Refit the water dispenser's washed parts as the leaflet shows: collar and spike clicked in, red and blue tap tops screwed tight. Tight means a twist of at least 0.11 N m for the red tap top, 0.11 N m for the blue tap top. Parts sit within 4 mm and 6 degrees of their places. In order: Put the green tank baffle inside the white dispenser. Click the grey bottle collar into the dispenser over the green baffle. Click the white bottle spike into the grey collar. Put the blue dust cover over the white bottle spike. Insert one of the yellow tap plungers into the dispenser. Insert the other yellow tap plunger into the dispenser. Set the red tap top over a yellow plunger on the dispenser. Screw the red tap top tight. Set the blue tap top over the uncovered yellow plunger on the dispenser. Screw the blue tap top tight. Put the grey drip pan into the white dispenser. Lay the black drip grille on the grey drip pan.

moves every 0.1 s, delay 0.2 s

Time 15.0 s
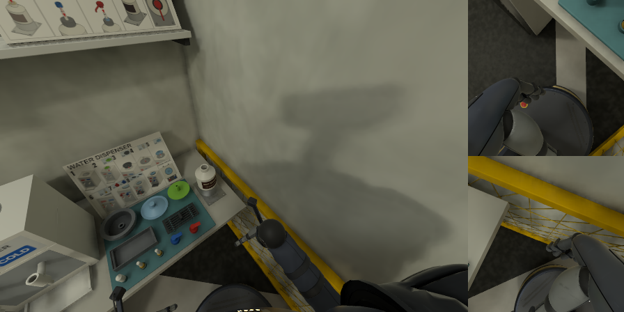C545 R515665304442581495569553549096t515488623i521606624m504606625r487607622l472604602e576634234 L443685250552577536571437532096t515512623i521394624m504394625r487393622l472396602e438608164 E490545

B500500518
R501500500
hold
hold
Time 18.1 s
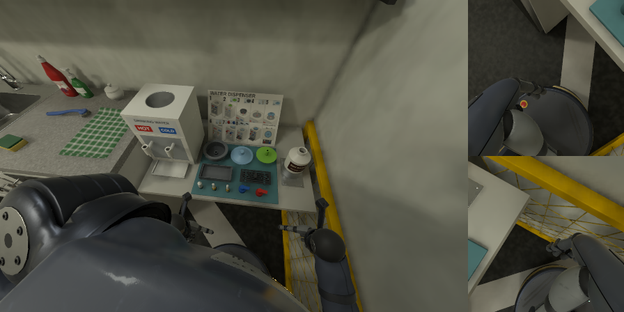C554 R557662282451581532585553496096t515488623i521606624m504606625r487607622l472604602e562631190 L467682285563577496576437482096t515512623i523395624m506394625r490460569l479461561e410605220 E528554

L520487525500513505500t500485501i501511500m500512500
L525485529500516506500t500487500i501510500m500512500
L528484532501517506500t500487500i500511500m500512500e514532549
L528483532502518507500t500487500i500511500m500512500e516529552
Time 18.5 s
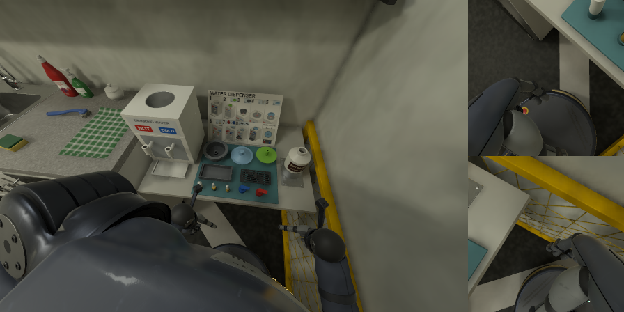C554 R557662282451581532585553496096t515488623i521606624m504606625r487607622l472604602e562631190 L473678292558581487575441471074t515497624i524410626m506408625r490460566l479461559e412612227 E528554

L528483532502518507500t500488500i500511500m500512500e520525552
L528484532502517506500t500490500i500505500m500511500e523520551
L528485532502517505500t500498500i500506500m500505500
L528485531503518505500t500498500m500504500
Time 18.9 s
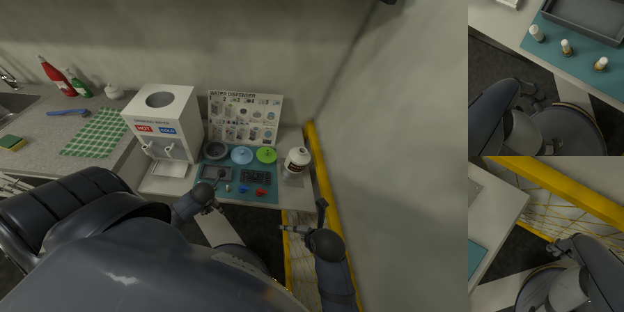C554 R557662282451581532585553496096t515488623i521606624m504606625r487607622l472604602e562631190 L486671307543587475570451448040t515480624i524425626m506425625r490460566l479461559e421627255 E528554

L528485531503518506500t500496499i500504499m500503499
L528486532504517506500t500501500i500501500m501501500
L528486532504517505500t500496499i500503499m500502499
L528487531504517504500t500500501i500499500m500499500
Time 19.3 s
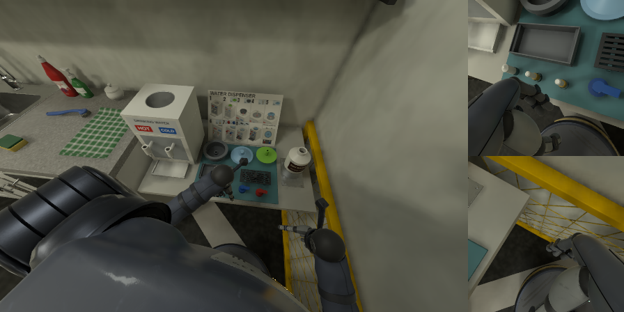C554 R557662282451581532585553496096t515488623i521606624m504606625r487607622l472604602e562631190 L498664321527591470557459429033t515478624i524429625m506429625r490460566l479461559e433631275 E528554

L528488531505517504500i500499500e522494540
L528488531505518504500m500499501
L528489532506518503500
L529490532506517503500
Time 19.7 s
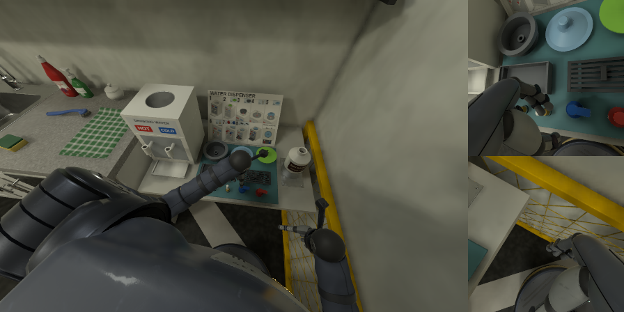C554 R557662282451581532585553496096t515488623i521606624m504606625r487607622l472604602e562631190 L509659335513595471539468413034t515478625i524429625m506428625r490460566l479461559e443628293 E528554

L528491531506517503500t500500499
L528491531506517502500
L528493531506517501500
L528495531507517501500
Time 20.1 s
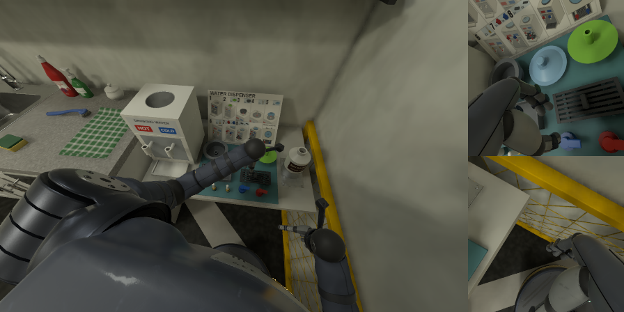C554 R557662282451581532585553496096t515488623i521606624m504606625r487607622l472604602e562631190 L521655349501597477516477404034t515477624i524429625m506428626r490460566l479461559e452623305 E528554

L528496532507517501500e515485522
L528497532507517500500
L528498532507518500500
L528499531507518500500
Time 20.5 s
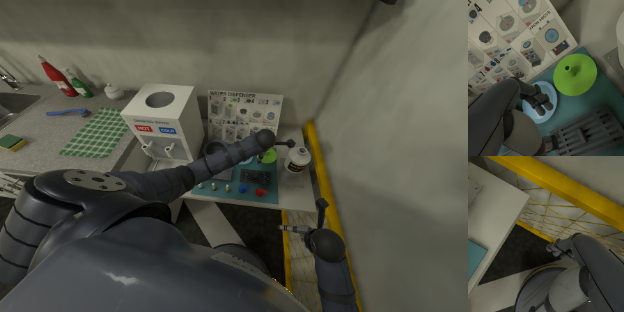C554 R557662282451581532585553496096t515488623i521606624m504606625r487607622l472604602e562631190 L533653363494599487491486401034t515478624i524429625m506428626r490460566l479461559e459617314 E528554

L528499531507517499500
L527501531507517498500
L521509526506514498500
L514519517504509498500
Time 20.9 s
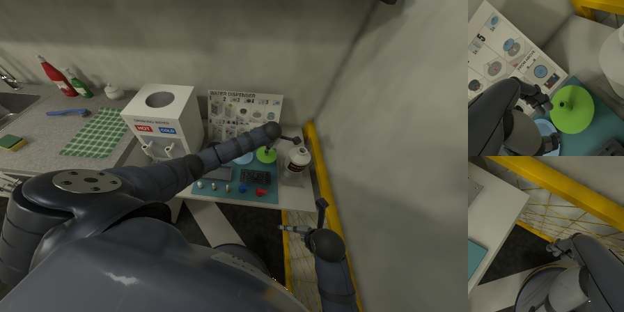C554 R557662282451581532585553496096t515488623i521606624m504606625r487607622l472604602e562631190 L545653378492600499465496407034t515478624i524429625m506429626r490460566l479461559e467611320 E528554

L507518508502505499500
hold
hold
hold
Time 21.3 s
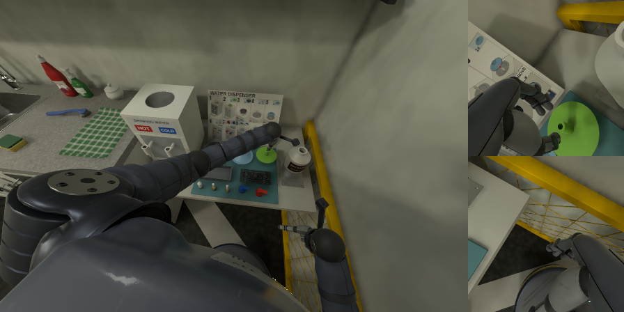C554 R557662282451581532585553496096t515488623i521606624m504606625r487607622l472604602e562631190 L549659383493600503456499410034t515478624i524428625m506428626r490460566l479461559e470609321 E528554

L497511501500499499500
L496521502
L496527502
L497526501
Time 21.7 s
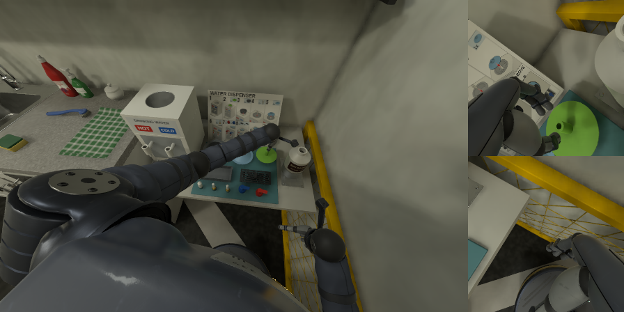C554 R557662282451581532585553496096t515488623i521606624m504606625r487607622l472604602e562631190 L548663383494600503457500410034t515478624i524428625m506428626r490460566l479461559e470610320 E528554

L498521501
L499515500500500499500
L500508500
hold
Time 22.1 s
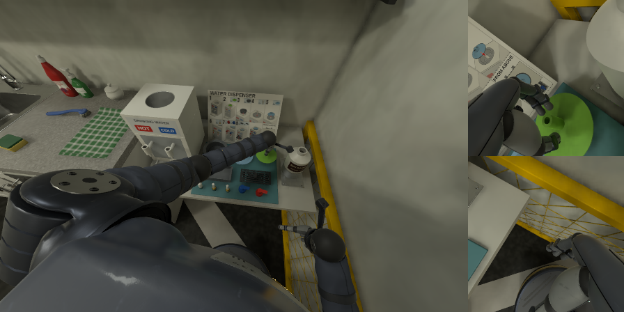C554 R557662282451581532585553496096t515488623i521606624m504606625r487607622l472604602e562631190 L547672384494600503457500410034t515478624i524428625m506428626r490460566l479461559e471612318 E528554

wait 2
Lt500496500i500504500m500505499
hold
Li500505500m500505500
Lt500497500i500505500m500504500
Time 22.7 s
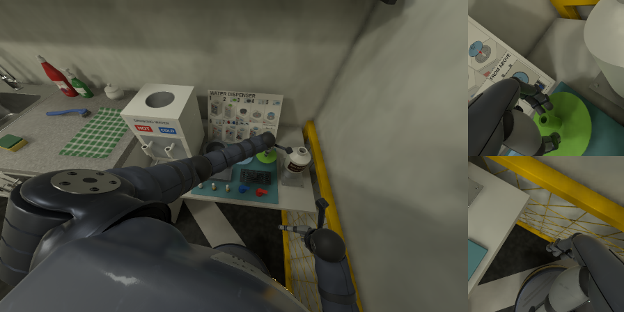C554 R557662282451581532585553496096t515488623i521606624m504606625r487607622l472604602e562631190 L547673384495600503457500410030t515476624i524430625m506431625r490460566l479461559e471612318 E528554

Lt500497500i500505500m500504500
Lt500497500i500505500m500505500
Lt500497500i500505500m500504500
Lt500497500i500505500m500504500
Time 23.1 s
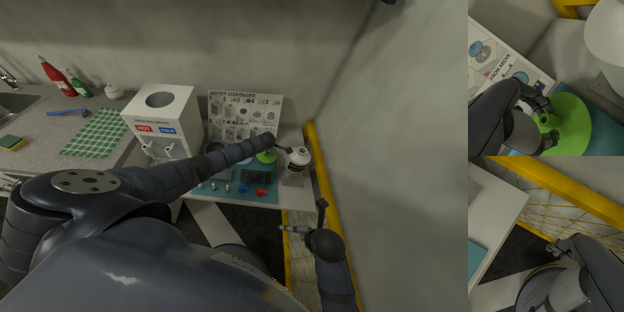C554 R557662282451581532585553496096t515488623i521606624m504606625r487607622l472604602e562631190 L547673384495600503457500410020t515472624i524437625m506437625r490460566l479461559e471612318 E528554

Lt500497500i500505500m500505500
Lt500499500i500501500m501500500
Lt500495499i499503499m500502499r500500499
Lt501488496i498506497m500505497r500500497l500500498
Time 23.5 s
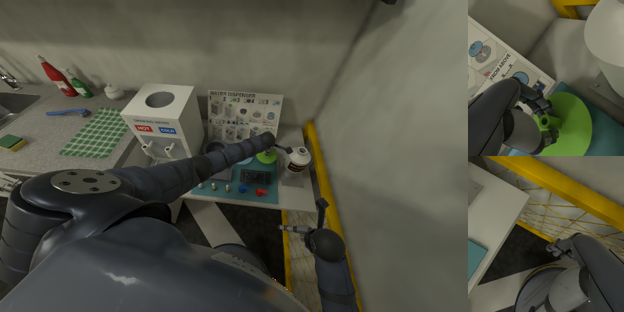C554 R557662282451581532585553496096t515488623i521606624m504606625r487607622l472604602e562631190 L547673384495600503457500410014t515470624i524441626m506441626r490460566l479461559e471612318 E528554

Lt501483495i498508497m499508497
Lm499507497r500500497l501500497
L500494500i499509497m499508497r500500497
L500483500r500500497l501499498e494496506
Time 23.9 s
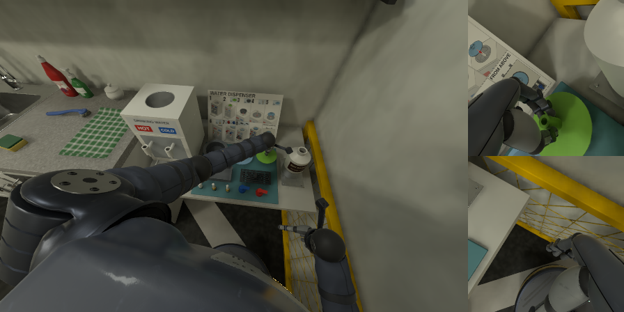C554 R557662282451581532585553496096t515488623i521606624m504606625r487607622l472604602e562631190 L547673384495600503457500410012t515468624i523441625m506441625r490460564l479461557e471612318 E528554

L499473500r500500497l500500498
L499467500
L494463501500499500500r500499497l500500498
L483459504500496501500
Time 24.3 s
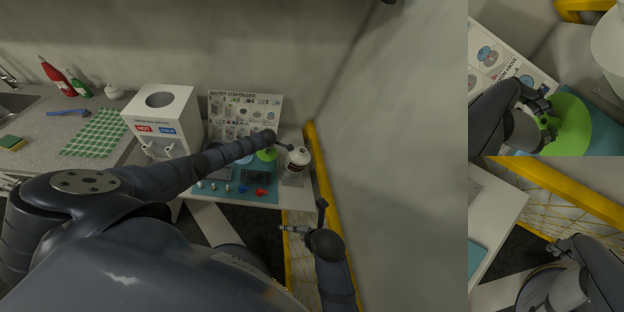C554 R557662282451581532585553496096t515488623i521606624m504606625r487607622l472604602e562631190 L547665384495600503457500410011t515468624i524442625m505441625r490460560l479461555e468610320 E528554

L473458505499494501500
L466458506499493500500r500499498l500499498
L462459507500492500500
L462460507500492500500e474490510
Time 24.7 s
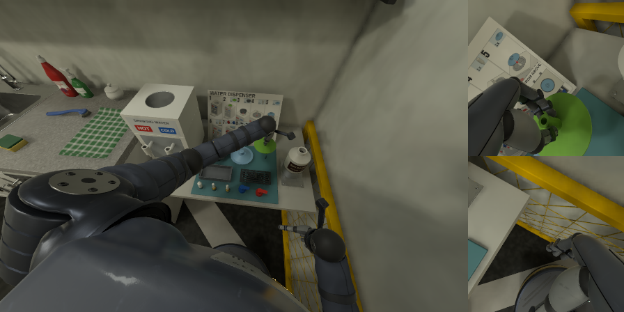C554 R557662282451581532585553496096t515488623i521606624m504606625r487607622l472604602e562631190 L538647385494600502463500407011t515468624i524442625m505441625r490459558l479460553e459608324 E528554

L463460506499492500500r499499499l500499499
L462460507499492501500
L461460507499492501500
L461460507500492500500
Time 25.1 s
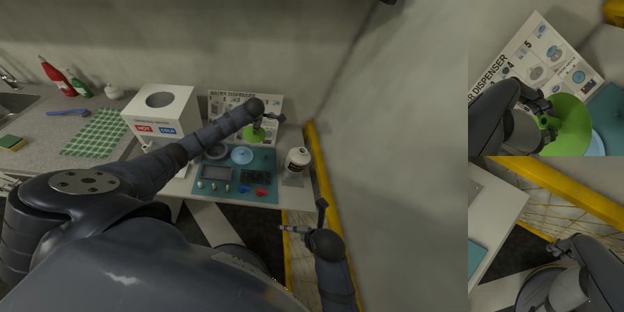C554 R557662282451581532585553496096t515488623i521606624m504606625r487607622l472604602e562631190 L522630388494600502474500403011t515468624i524442625m505441625r490458556l478459551e449604327 E528554

L460462508500492500500
L459464508499491500500
L457465508499491501500
L456467508500492501500
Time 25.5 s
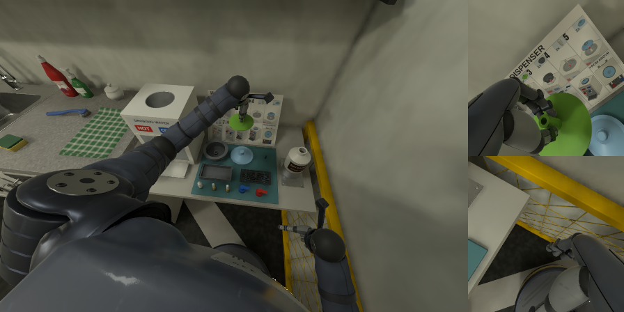C554 R557662282451581532585553496096t515488623i521606624m504606625r487607622l472604602e562631190 L505613391494600501486500401011t515468624i524442625m505441625r490458556l478459551e440599330 E528554

L455469508500492500500
L454470508500492500500e475483503
L453472509500492500500e475482502
L452474509499492500500
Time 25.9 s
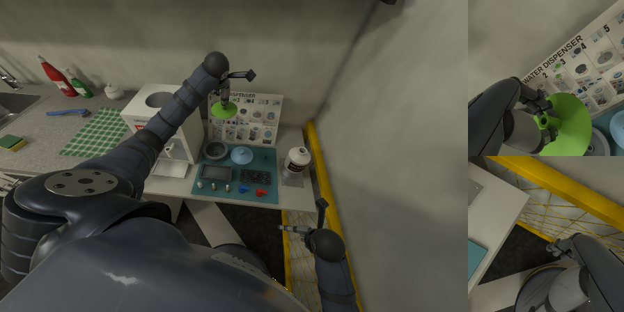C554 R557662282451581532585553496096t515488623i521606624m504606625r487607622l472604602e562631190 L486599394494600500498500400011t515468624i524442625m505441625r490458556l478459551e430592331 E528554

L451477509499492501500
L449480509500492501500
L448484509500492500500
L447488509500492500500
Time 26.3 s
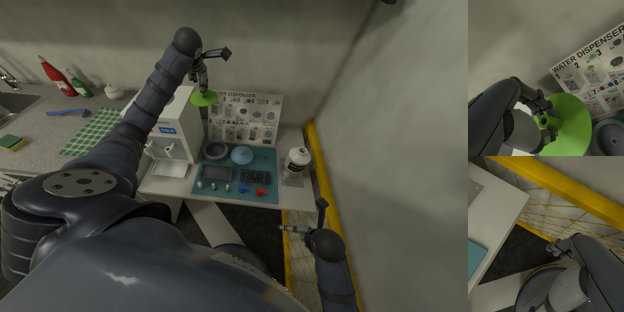C554 R557662282451581532585553496096t515488623i521606624m504606625r487607622l472604602e562631190 L464588398494600499510499401011t515468624i524442625m505441625r490458556l478459551e419586330 E528554

L446492510500491500500
L446495510500491501500
L446498510500492501500
L446499510501492500500
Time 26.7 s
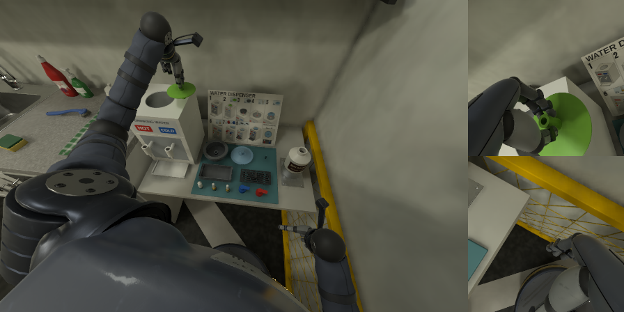C554 R557662282451581532585553496096t515488623i521606624m504606625r487607622l472604602e562631190 L441584402495600498523499403011t515468624i524442625m505441625r490458556l478459551e409581326 E528554

L453503508500493500500
L466511505500495501500
L481512503500497501500
L493506501
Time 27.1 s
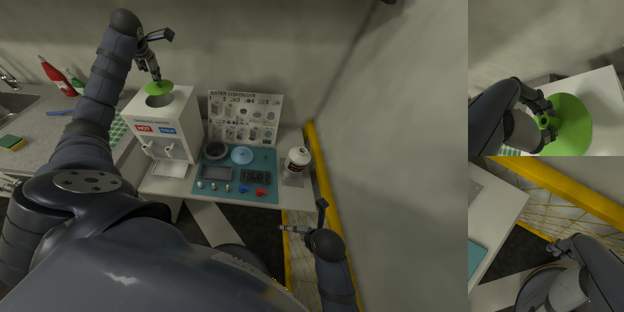C554 R557662282451581532585553497096t515488623i521606624m504606625r487607622l472604602e562631190 L420585406495600497533499406011t515468624i524442625m505441625r490458556l478459551e402579321 E528554

hold
L501500500
L501500500
hold
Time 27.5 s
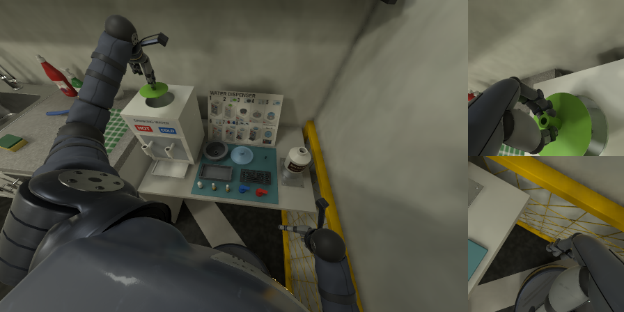C554 R557662282451581532585553496096t515488623i521606624m504606625r487607622l472604602e562631190 L416587406494600497535499406011t515468624i524442625m505441625r490458556l478459551e401579320 E528554

L501502500
L503514502
L505527503501500499500e499509494
L504537502
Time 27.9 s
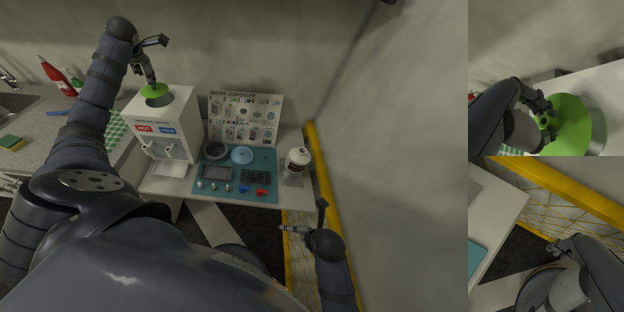C554 R557662282451581532585553496096t515488623i521606624m504606625r487607622l472604602e562631190 L417590407494600497535499406011t515468624i524442625m505441625r490458556l478459551e401580320 E528554

L501541500
L500537500m501508496r500499500
L500530500
L500524500
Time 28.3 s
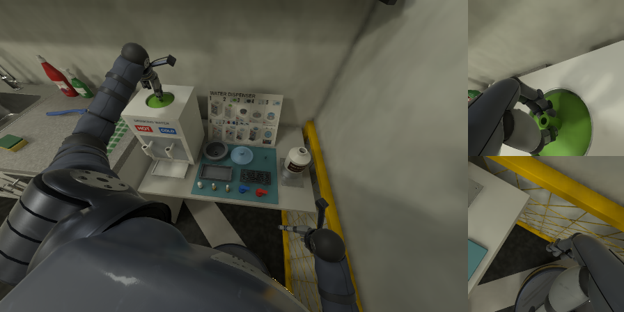C554 R557662282451581532585553496096t515488623i521606624m504606625r487607622l472604602e562631189 L418607407495600498535500406011t515468624i524442625m506441625r490458556l478459551e400587315 E528554

L500521499
L500518499
L500515500
L500509500
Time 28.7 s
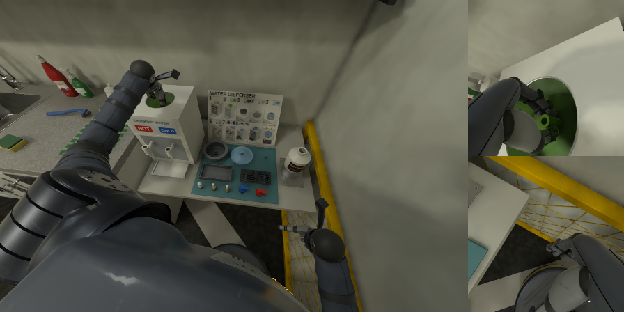C554 R557662282451581532585553496096t515488623i521606624m504606625r487607622l472604602e562631190 L418616407495600498535500406011t515468624i524442625m507441625r490457556l478459551e400591313 E528554

L501503500
hold
hold
L500502500499500500500t501488496i498506498m499506497
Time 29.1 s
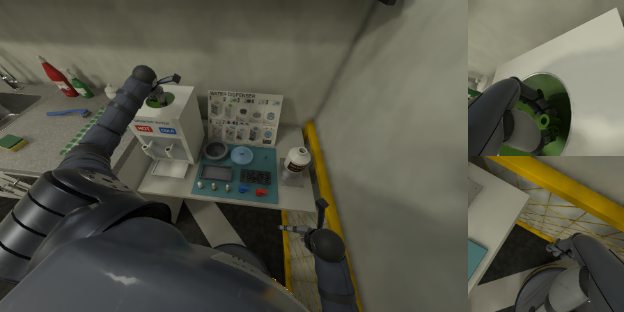C554 R557662283451581532585553497096t515488623i521606624m504606625r487607622l472604602e562631190 L418618407495600498535500406011t515468624i524442625m507441625r490457556l478459551e400591313 E528554

Lt500496499i499502499m500502499
L501501500t500501500i500499500m500499500
L500500500t500502500i500498500m501498500
L500500500t500503500i500497500m500497500
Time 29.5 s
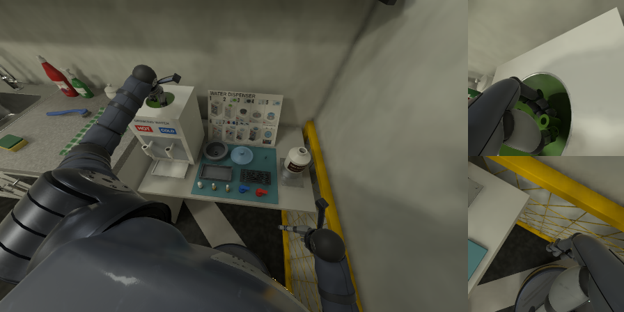C554 R557662282451581532585553496096t515488623i521606624m504606625r487607622l472604602e562631190 L418618407495600498535500406013t515469624i524441625m507440625r490457556l478459551e401591313 E528554

L500497500t500504500i500496500m500496500
L501485499t500508500i500490500m500490500r500501502l500501504
L501471499t500505500m500492500r500502506l500501503
L501459500t500503500r500501504l501502505
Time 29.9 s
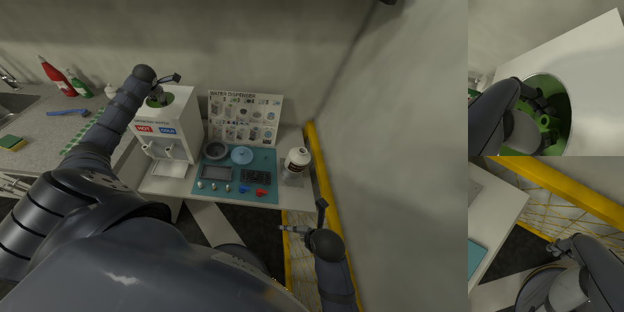C554 R557662282451581532585553496096t515488623i521606624m504606625r487607622l472604602e562631189 L418616407495600497535499406024t515474624i524436625m507434625r490458557l478459551e401590313 E528554

L505454499l501500503
L520460498r500500502l500500503
L536471497500501499500l500500503
L547481496r500500502l500500502
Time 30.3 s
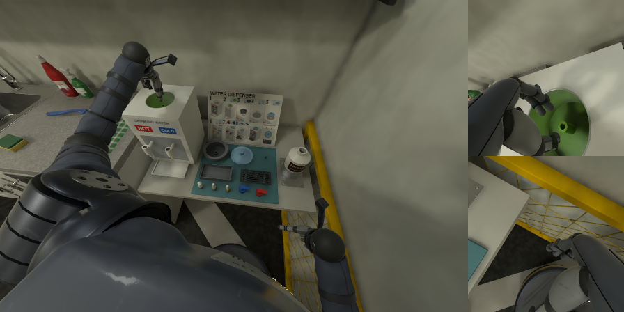C554 R557662282451581532585553496096t515488623i521606624m504606625r487607622l472604602e562631190 L422598407495600498535500406033t515477624i524430625m507429625r490459561l478460556e402585319 E528554

L551489495500501499500r500500502
L551499495501501499500r500500502l501500501
L549508495501501498500r500500502
L546518494
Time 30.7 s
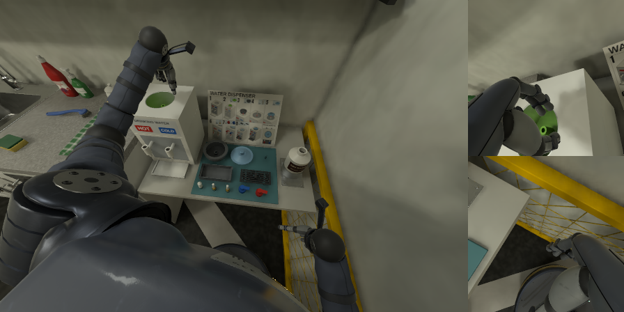C554 R557662282451581532585553496096t515488623i521606624m504606625r487607622l472604602e562631190 L440593405496600498534500406033t515477624i524430625m507429625r490459564l478460558e410585325 E528554

L543527494500501499500r500501501l500501501e519515502
L538534494500502499500r500501501
L532539494
L525544493501501498500
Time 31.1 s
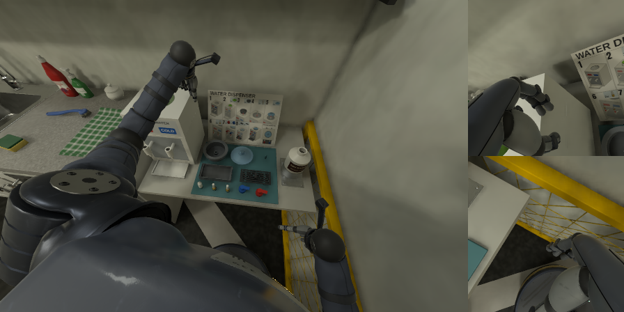C554 R557662282451581532585553496096t515488623i521606624m504606625r487607622l472604602e562631190 L461604403498600499532500405033t515477624i524430625m507429625r490460566l478461560e421593327 E528554

L518548492501501498500
L511549491
L506550491500501499500
L504551492501501498500
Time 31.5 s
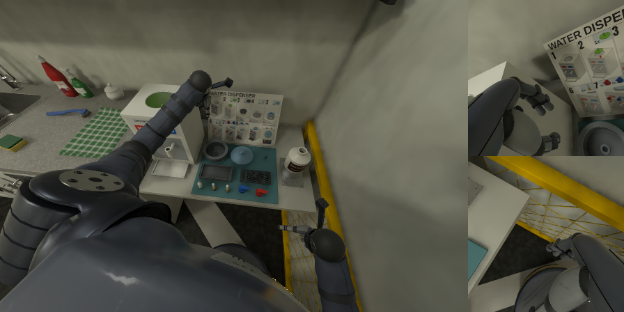C554 R557662282451581532585553496096t515488623i521606624m504606625r487607622l472604602e562631190 L470624399500600500531500405033t515477624i524430625m507429625r490460566l478461560e424602322 E528554

L504551491501501498500e495515482
L504551491
L504551491500501499500
L505551491500502499500
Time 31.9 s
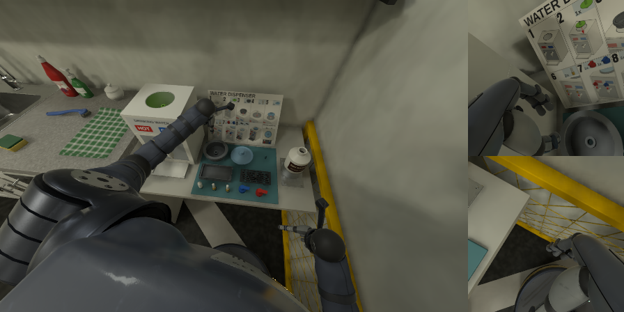C554 R557662282451581532585553496096t515488623i521606624m504606625r487607622l472604602e562631190 L472643396502600500530500405033t515477624i524430625m507429625r490460566l478461560e423608315 E528554

L504548493501501499500
L503541495
L501532497
L501518499
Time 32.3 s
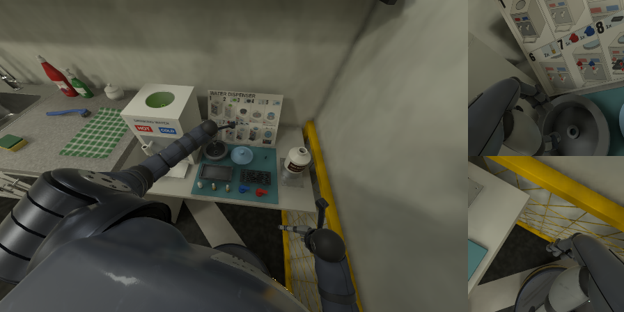C554 R557662282451581532585553496096t515488623i521606624m504606625r487607622l472604602e562631190 L474667393503600500528500404033t515477624i524430625m507429625r490460566l478461560e425615308 E528554

hold
hold
hold
hold
L500510500
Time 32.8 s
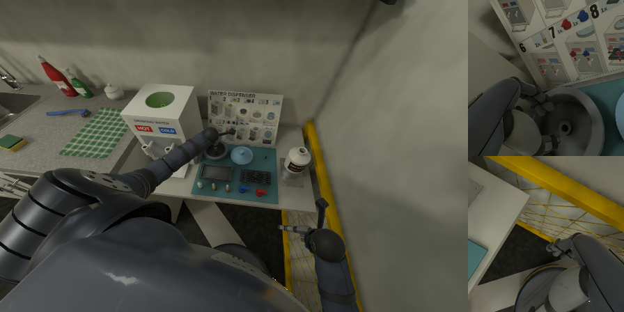C554 R557662282451581532585553496096t515488623i521606624m504606625r487607622l472604602e562631190 L474671393503600501528500404033t515477624i524430625m507429625r490460566l478461560e426616307 E528554

L499521500
L500526499500501499500
L500525500e505503499
L500521500500500500500e505502501
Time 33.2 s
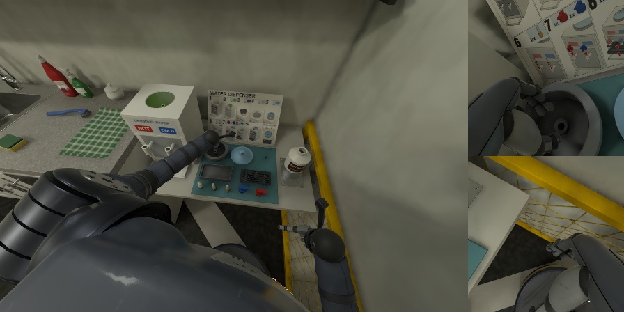C554 R557662282451581532585553496096t515488623i521606624m504606625r487607622l472604602e562631190 L474678393504600501528500404033t515477624i524430625m507429625r490460566l478461560e428618306 E528554

L500515500
L501508500
hold
hold
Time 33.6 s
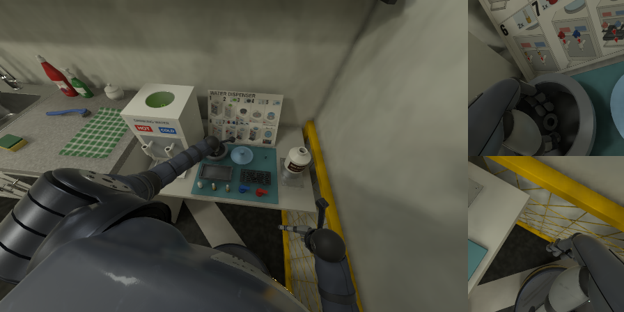C554 R557662282451581532585553496096t515488623i521606624m504606625r487607622l472604602e562631190 L474685392504600500528499404033t515477624i524430625m507429625r490460566l478461560e430618306 E528554

Lt500496500i500504500m500503500
Lt500489500i500511500m500511500
Lt500492500i500508500m500508500
Lt501495499i499502499m499502499l501500499
Lt502488496i498503498m499503498r500500497l501500498
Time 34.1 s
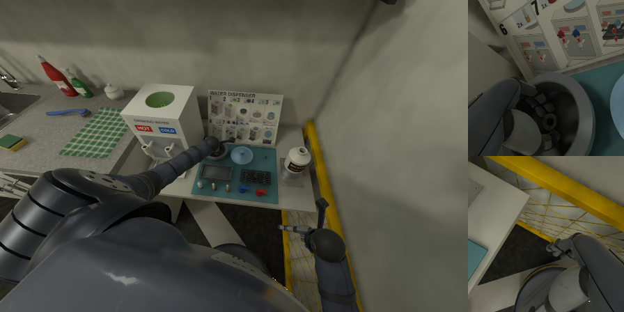C554 R557662282451581532585553496096t515488623i521606624m504606625r487607622l472604602e562631190 L474685393504600501528500404021t515471624i524436626m507435625r490460566l478461560e430618306 E528554

Lt502481493i498508497m499507496l501500497
L499498500r500500497
L499487500t502482494i499511497m500509497r500500497l501500497
L500474501r500500497
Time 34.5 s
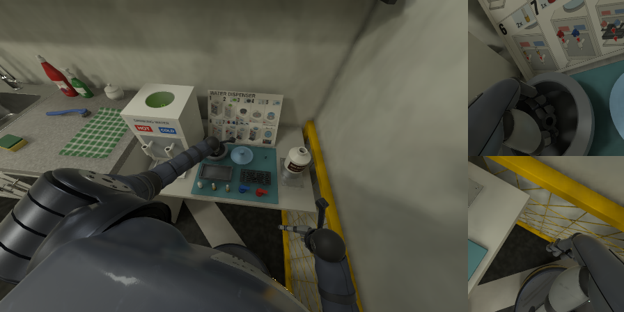C554 R557662282451581532585553496096t515488623i521606624m504606625r487607622l472604602e562631190 L474685392504600501528500404018t515469623i524435625m506436624r490460563l479461557e430618306 E528554

L501462504t501483495r500500497l501499498
L503454508500499500500t501485495i498509497m500508497r500499497l500500498
L504449513500498500500t501483494i498510497l500500498
L505449515r500499497l500500498
